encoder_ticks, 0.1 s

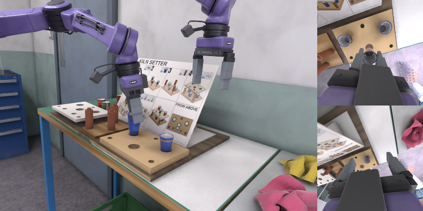R joints 126 8 11 51 13 -92 31, 651 -272 233, 0 0 -100, 0 -100 0, 94. L joints 106 -13 71 71 -55 -82 90, 472 -173 126, 20 -5 -98, -26 -97 0, 39. Torso joints 747. Base. Camera 203 -682 307, 54 80 -25, 83 -55 6
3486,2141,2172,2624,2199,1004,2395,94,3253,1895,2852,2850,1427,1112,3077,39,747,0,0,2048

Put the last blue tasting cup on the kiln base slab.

3487,2142,2172,2626,2199,1004,2394,94,3224,1890,2832,2848,1389,1144,3075,29,747,0,0,2048
